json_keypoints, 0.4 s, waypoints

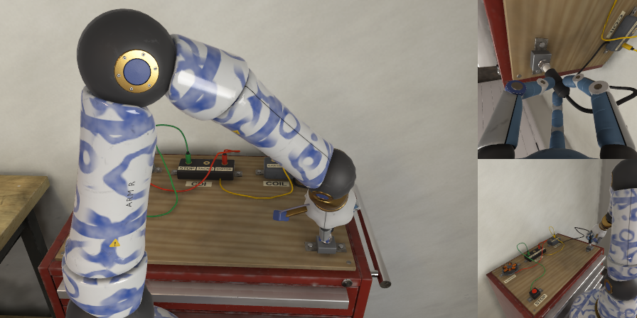R 353 -340 88, 57 -18 -80, 76 -25 60, 17, tips 0 -13 144, 15 10 145, -16 10 145. Base. Camera -283 -184 620, 85 4 -53, 4 -100 0
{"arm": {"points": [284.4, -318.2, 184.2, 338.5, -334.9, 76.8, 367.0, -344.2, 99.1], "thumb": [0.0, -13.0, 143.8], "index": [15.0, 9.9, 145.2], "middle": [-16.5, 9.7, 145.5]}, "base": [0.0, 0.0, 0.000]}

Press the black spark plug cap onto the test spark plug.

{"arm": {"points": [285.8, -318.3, 175.8, 345.0, -336.4, 72.3, 362.9, -342.3, 86.2], "thumb": [0.0, -6.2, 140.6], "index": [-11.4, -0.5, 129.6], "middle": [9.6, -1.0, 129.6]}, "base": [-0.1, -0.3, 0.000]}
